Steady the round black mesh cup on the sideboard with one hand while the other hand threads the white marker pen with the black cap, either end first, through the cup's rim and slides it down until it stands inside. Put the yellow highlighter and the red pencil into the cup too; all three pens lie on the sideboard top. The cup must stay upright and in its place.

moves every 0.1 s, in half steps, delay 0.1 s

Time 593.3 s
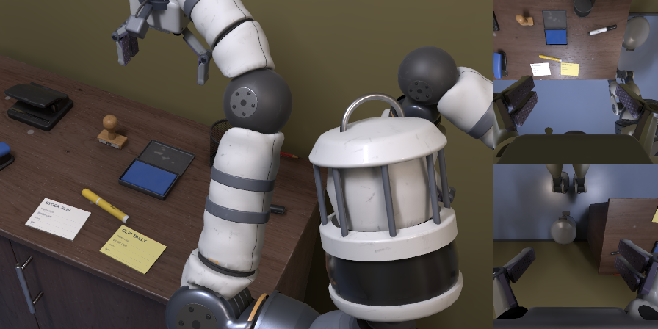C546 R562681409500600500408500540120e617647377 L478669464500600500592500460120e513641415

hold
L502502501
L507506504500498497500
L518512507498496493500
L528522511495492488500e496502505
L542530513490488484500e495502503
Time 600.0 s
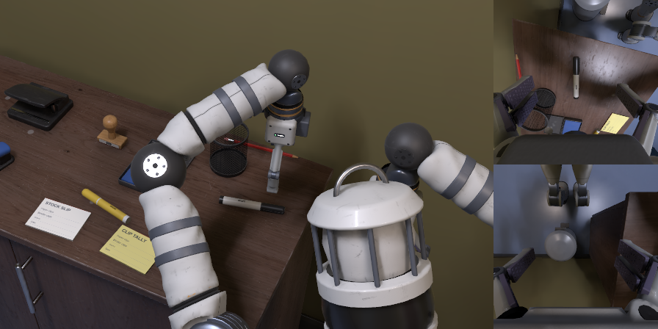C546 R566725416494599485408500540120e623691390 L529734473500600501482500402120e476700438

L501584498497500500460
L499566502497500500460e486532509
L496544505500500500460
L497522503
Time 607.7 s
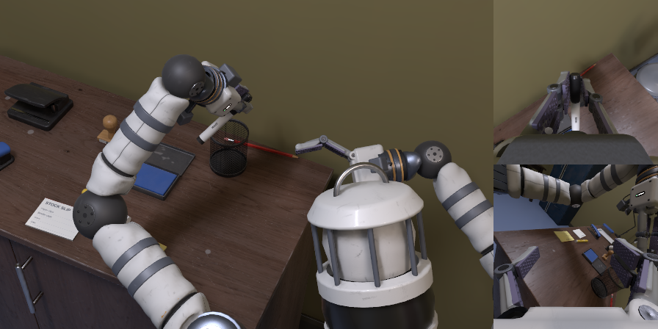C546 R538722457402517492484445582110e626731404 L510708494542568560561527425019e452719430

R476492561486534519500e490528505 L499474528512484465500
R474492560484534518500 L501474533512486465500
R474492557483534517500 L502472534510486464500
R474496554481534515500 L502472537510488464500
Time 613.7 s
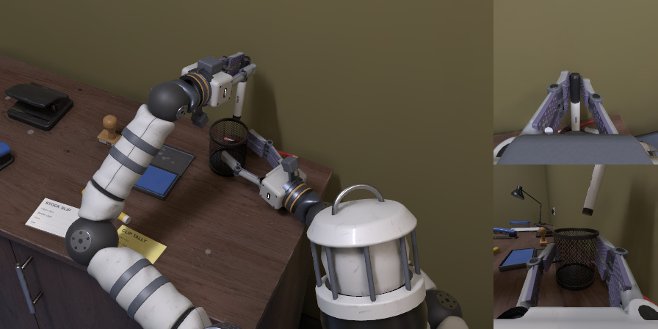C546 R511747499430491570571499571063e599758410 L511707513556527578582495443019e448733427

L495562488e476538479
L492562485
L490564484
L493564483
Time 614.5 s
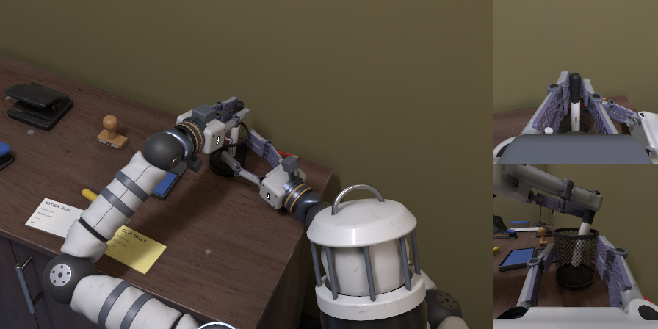C546 R511747499430491570571499571063e599758410 L508730508557526578582495442019e439746416

L498522496
L498518496
L498510496
L498504499
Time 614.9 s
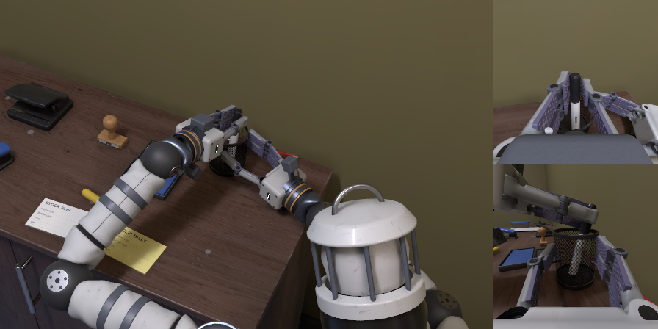C546 R511747499430491570571499571063e599758410 L508734507557527578582495442019e437747414

hold
hold
L500500500500500500510
hold
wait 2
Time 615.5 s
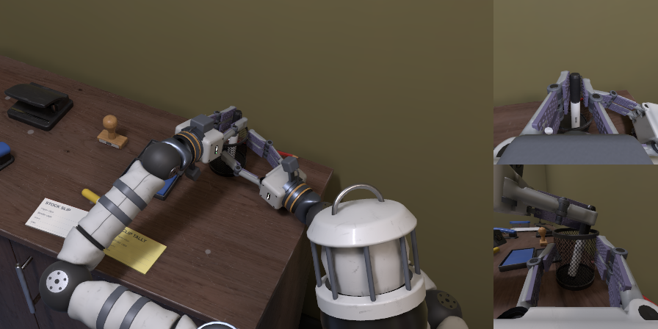C546 R511747499430491570571499571063e599758410 L508735507557527578581495442019e437747413

hold
hold
hold
hold
R500502500497500500523 L491488486
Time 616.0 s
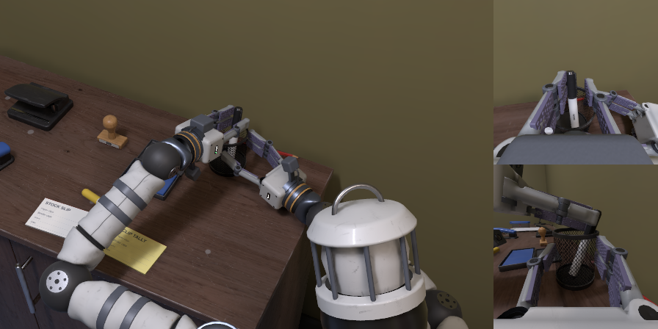C546 R511747499430491570571499571063e599758410 L508735507557527578581495442029e437747413

L481474473
R500500500500500500500 L472456462
L473448461
L478448467
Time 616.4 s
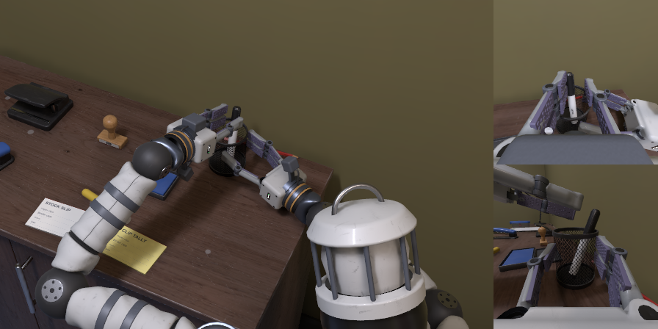C546 R511747499430491570571500571062e599758410 L504730502557527578582495442029e436748411

R501500498 L484460478e500492497
R512498489 L492478491
R527496476
R541496462
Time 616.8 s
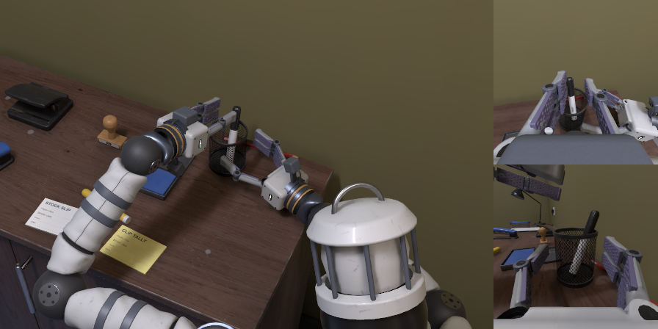C546 R513747497430491570571500571086e601758410 L500721497557527578582495442029e435747409

R551494451
R560492443
R568490440
R572488438
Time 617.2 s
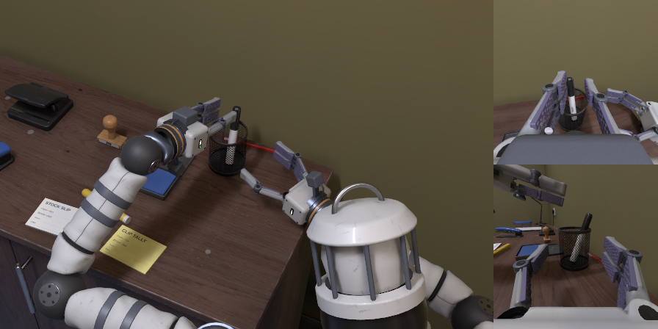C546 R524746487430491571571500570086e618760409 L501721497557527578581495442029e435747409

R575486435
R578486435e594486462
R576486437
R570488441
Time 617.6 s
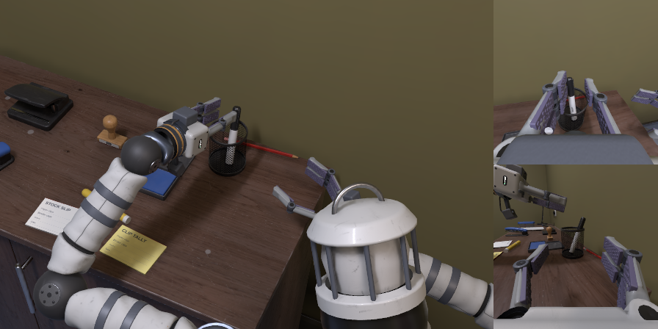C546 R540743474430491571571500570086e637758402 L501722497557527578581495442029e436747410

R559488451
R544492462 L500500500
R531494474
R516496488
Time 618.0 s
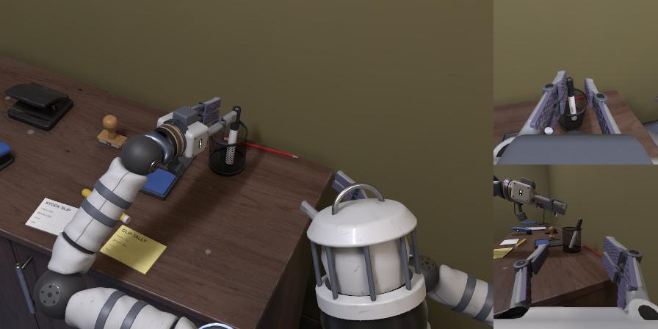C546 R552741464430491571571500570086e651756394 L501721497557527578581495442029e436748410

hold
hold
hold
R500496497 L500496500e500494497
R500486497 L498486499e500486497
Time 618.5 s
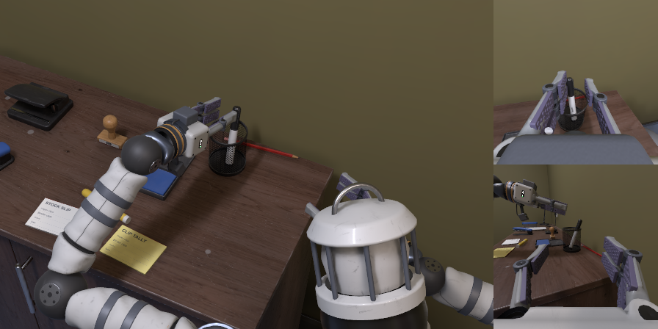C546 R553741463430491570571500571086e653756392 L501721497557527578582495442029e436748410

R500472497e497478495 L498472496e497472495
R498460499e495470493 L500462497502500501500e497460495
R498448499e494458492 L498450499e500454500
R500444500e494450492 L500442500e502452504
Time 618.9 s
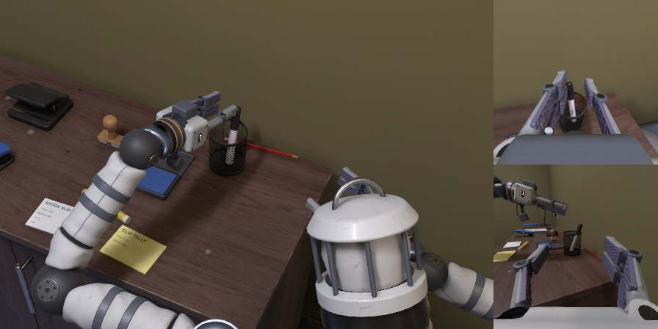C546 R553737463429491570571500571086e652752391 L500717497557527578581495442029e435742409

R502446501501500498500e495450493 L500444500501500498500e500450503
R500456500e495458493 L500456500e498456499
R500460500e495462493 L500460500e498458499
R500460500e495462493 L500458500e500456500
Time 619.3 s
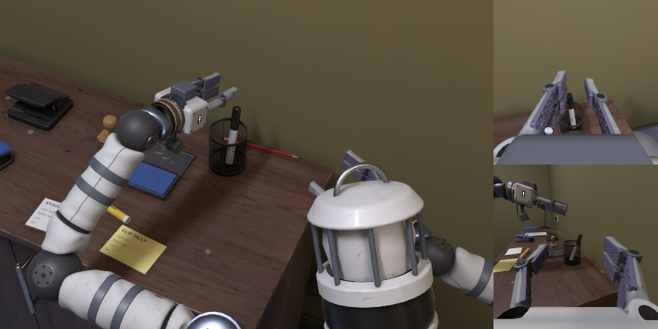C546 R553724462429491570571499571086e651741389 L500705497557526578581495442029e436732410

R502456501e495458493 L500458500e500454500
R500454500e497456495 L500456500e500452500
R500456500e497456495 L500454500e500452500
R500458500e495458496 L500456500e502454501
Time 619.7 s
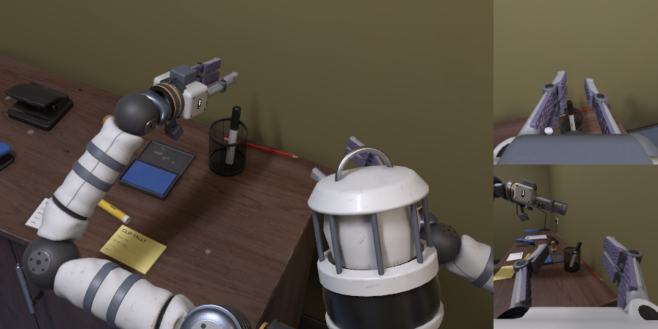C546 R553715463429491570571499571086e651733388 L500695496557526578581495442029e435723409

R499458502e495460496 L500456500e502456501
R500458500e495462496 L500460500e500458500
R502460501e497462495 L502462501e500458500
R502466501e497466495 L502466501e498458499
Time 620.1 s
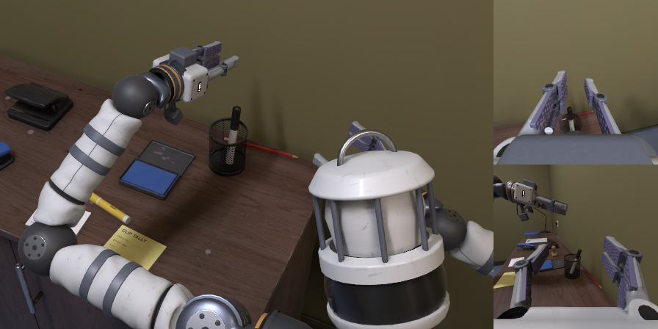C546 R553706463429491570570499571086e650724387 L500686497557526578581495442029e436714409

R502476501499500502500e495474493 L500474503499500502500e498460496
R502488501e497488495 Le498474496
hold
L500504500
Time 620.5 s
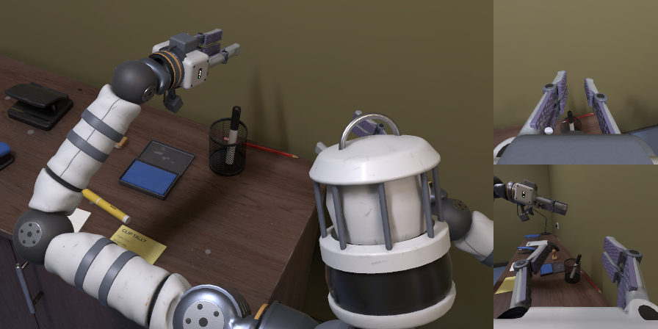C546 R553701463429491570570500571086e649719386 L501681497557526578581496442029e435706409

hold
hold
hold
L487512497496498499506
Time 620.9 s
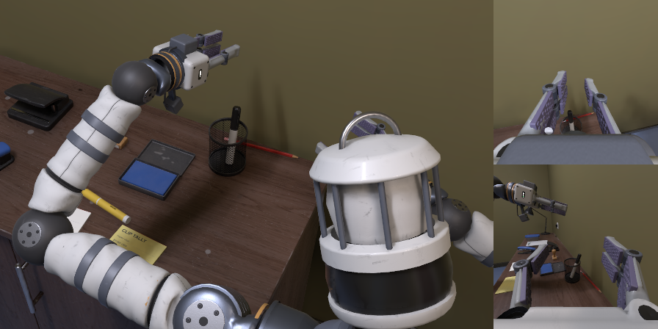C546 R553701463429491570571500571086e649719386 L501682497557527578581496442029e435706409

L473526492490498496500
L452546488483496496500
L437558484477494496500
L425566482467490495500
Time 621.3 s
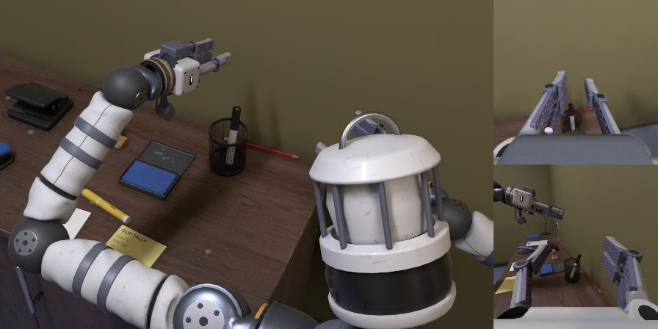C546 R553701463429491570570500571086e649719386 L495687496556531577582490444029e434709405

L419568480458488493500
L422564480451482492500
L426558481448478492500
R500500500 L434550482447476494500
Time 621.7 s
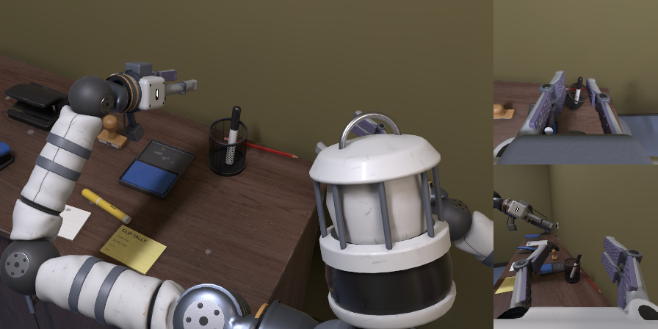C546 R553701463429491570570500571086e649719386 L479701491551548571586472457035e431713399

L438546483447474494500
L444540485450470496500
L448538487450468499500
L450538488452466500500
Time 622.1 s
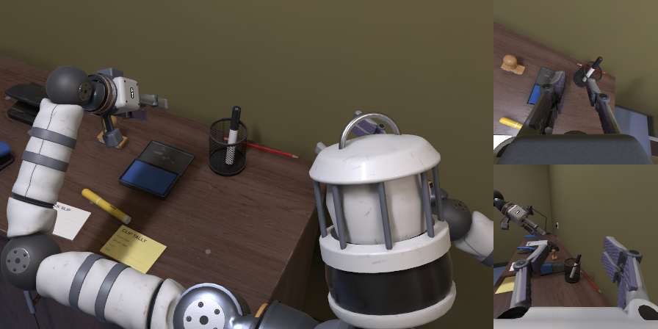C546 R553701463429491570571500571086e649719386 L466710488543569558589457486035e432711401

L451538489452464503500
L452538488454464505500
L454538486455462506500
L452542488458460509500
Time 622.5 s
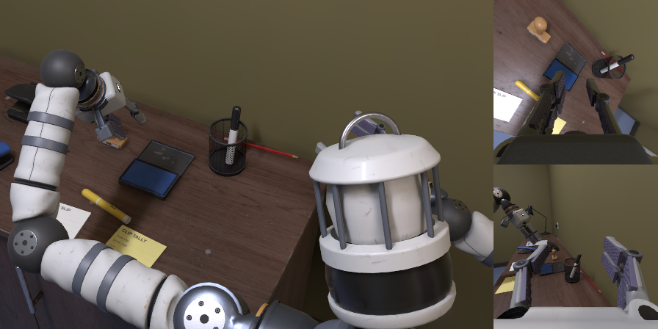C546 R553701463429491570571500571086e649719386 L456718485530586540588459523035e434708407

L451546486460458513500
L448552487461456514500
L447560485463456515500
L447574485467460516500
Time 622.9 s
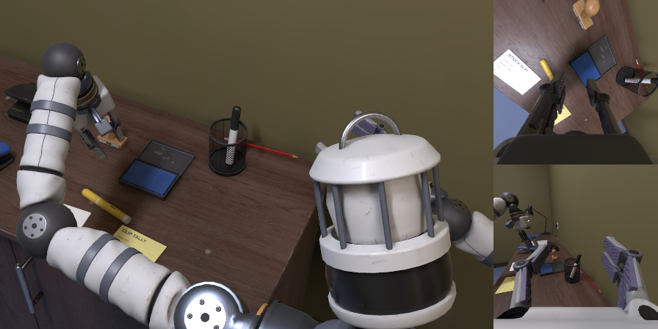C546 R553701463429491570571500571086e649719386 L446728482515597520578476557035e437705411

L451584486471464518500
L460584489480474514500
L471578493489482509500
L483562496496492505500
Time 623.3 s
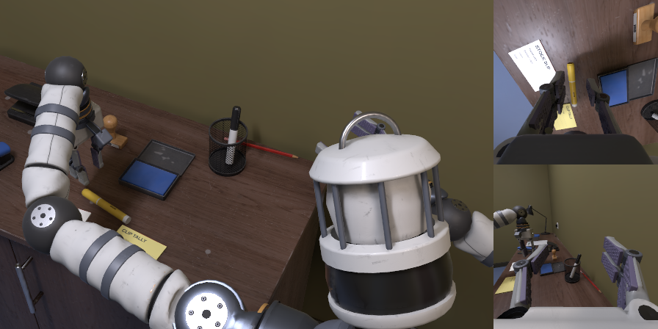C546 R553701463429491570571500571086e649719386 L436744479502600502563497578035e438706413

L491542498499498502500
L498522499
hold
L500500500
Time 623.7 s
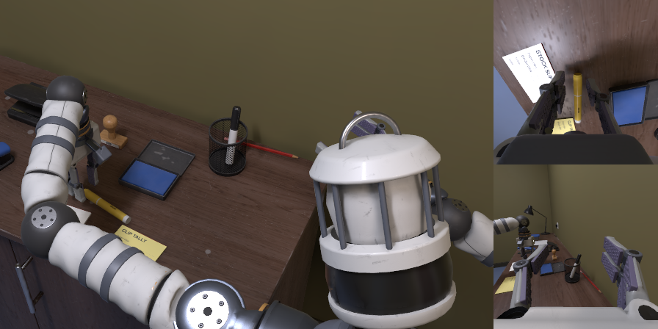C546 R553701463429491570571500571086e649719386 L433754479500600499560500580035e437708412

hold
L500500500
L502508501500498500500
L503516503
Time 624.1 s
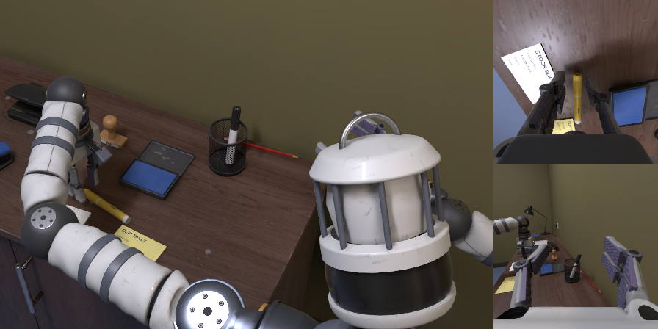C546 R553701463429491570571500571086e649719386 L433755479500600500560500580035e437708412

L503522503502498501500
L502522501
L498518499
L500510500
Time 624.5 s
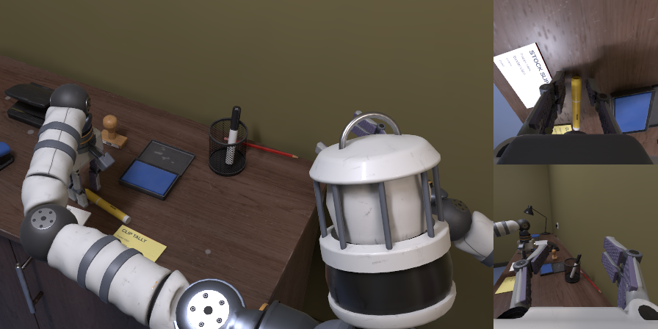C546 R553701463429491570571500571086e649719386 L434759479500600500559500581035e437709412

L500506500
hold
hold
L500498500500500500475
hold
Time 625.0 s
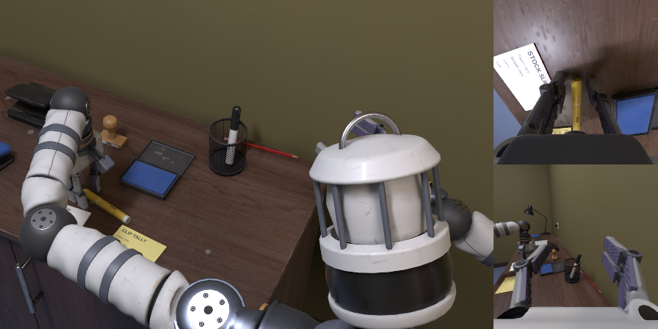C546 R553701463429491570571500571086e649719386 L434760479500600500559500581035e437709411

hold
hold
hold
hold
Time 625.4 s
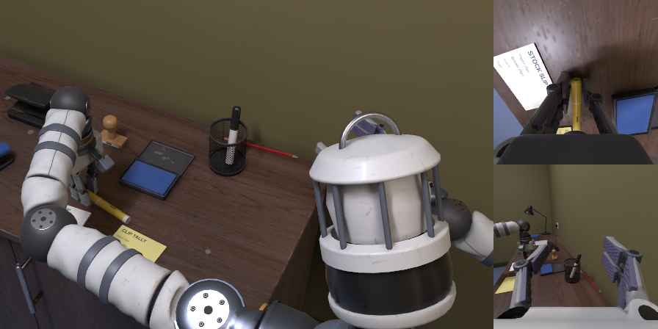C546 R553701463429491570571500571086e649719386 L434760479500600500559500581016e437709411

hold
hold
L504484501501504498500
L510468504504508495500
L522450508508518491500
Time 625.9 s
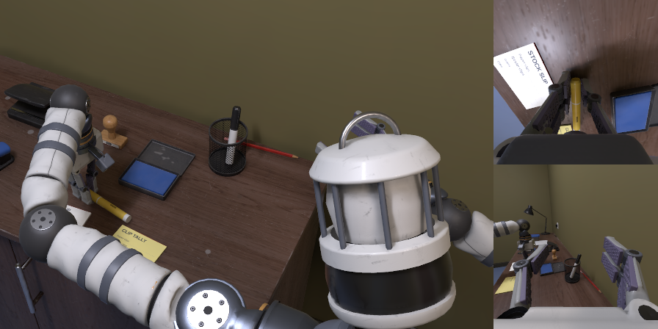C546 R553701463429491570571500571086e649719386 L434758479500600501560499580016e437709411

L536440513513528485500
L551432518519536482500
L558432519523540480500
L561438519527544481500
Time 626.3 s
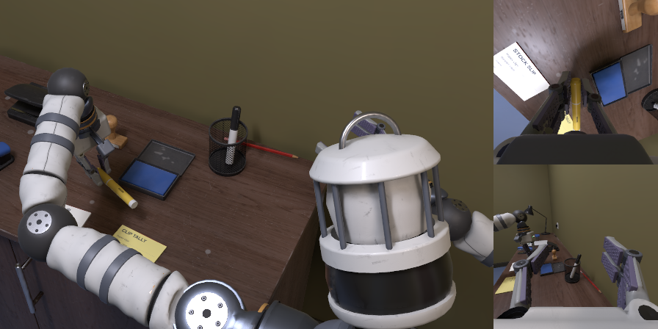C546 R553701463429491570570500571086e649719386 L442745482512599511575484565016e436708411

L559444520530544481500
L557450520531542482500
L554456520533542484500
L554458518537542485500
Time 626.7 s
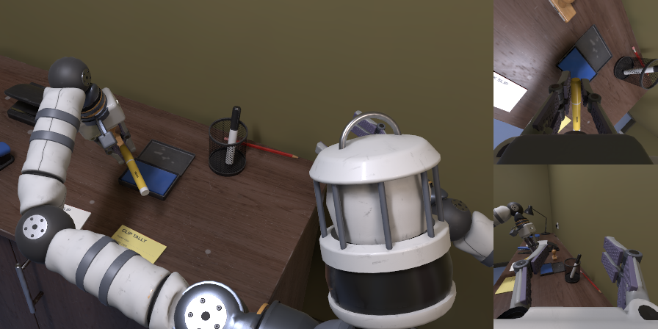C546 R553701463429491570570500571086e649719386 L455734486529592525587464533016e436707410

L552460519539540486500
L551460518539538489500
L551462518540536490500
L551464518542534491500
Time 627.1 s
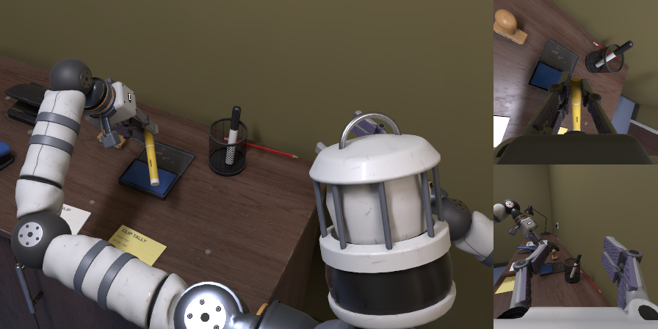C546 R553701463429491570570500571086e649719386 L466725490546581538588452496016e435708408

L551466521545534491500
L551466521548532494500
L552468519548530497500
L554468520548526497500
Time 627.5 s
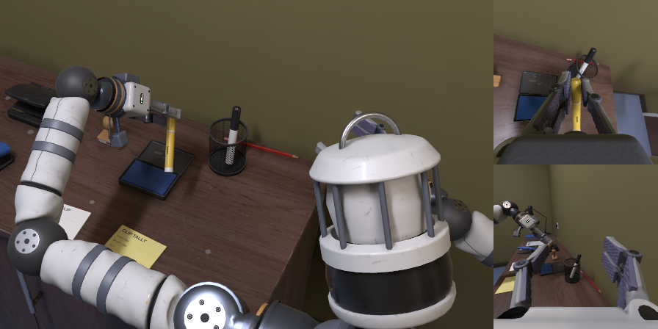C546 R553701463429491570571500571086e649719386 L476718494559564549581456460016e434710405

L557468523551524497500
L560470523552522498500
L561470524552520498500
L566472528551518499500
